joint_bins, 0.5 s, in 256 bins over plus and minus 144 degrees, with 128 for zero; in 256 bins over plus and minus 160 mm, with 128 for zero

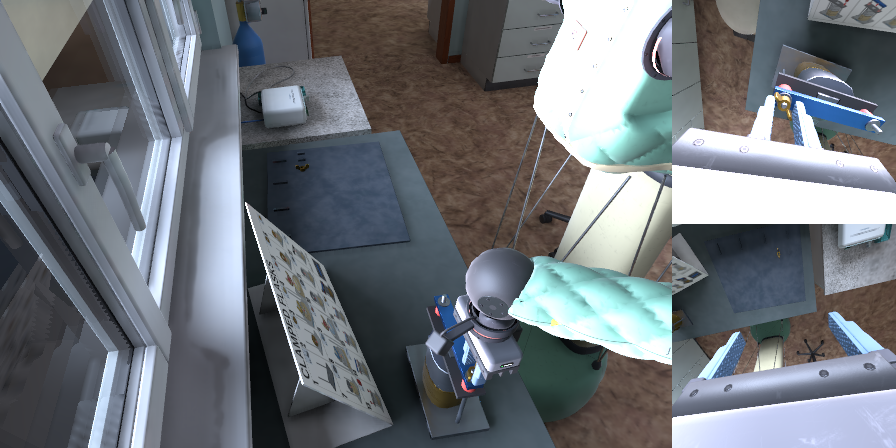R joints 99 61 -68 114 108 -115 59, 634 -332 609, 0 0 -100, 0 -100 0, 110. L joints 55 87 -68 125 81 -80 -138, 547 501 212, 0 0 -100, 5 -100 0, 24. Torso joints 767. Camera 792 831 882, -9 -72 -69, -99 17 -4

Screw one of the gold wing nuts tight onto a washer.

128 128 128 128 128 128 128 255 128 128 128 128 128 128 117 55 128
